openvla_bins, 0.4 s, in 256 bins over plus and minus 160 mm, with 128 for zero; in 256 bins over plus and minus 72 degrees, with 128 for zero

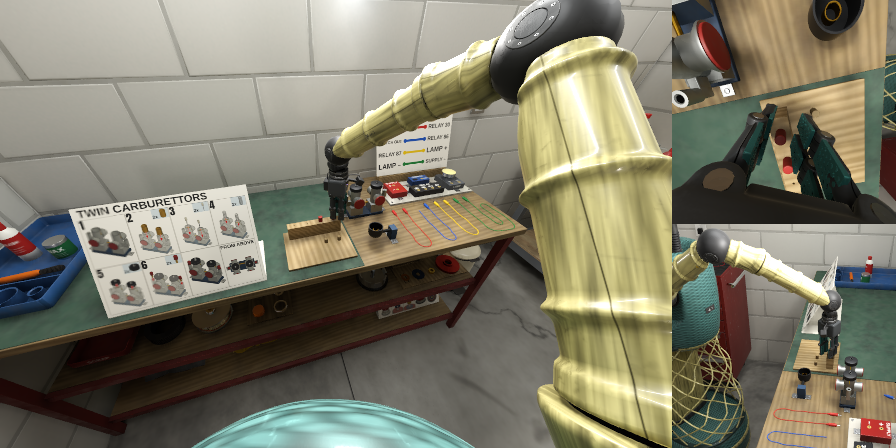R 9 -45 834, 0 77 64, -23 62 -75, 30. Camera 591, 0 -78 -63

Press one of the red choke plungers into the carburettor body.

128 134 133 128 128 128 69
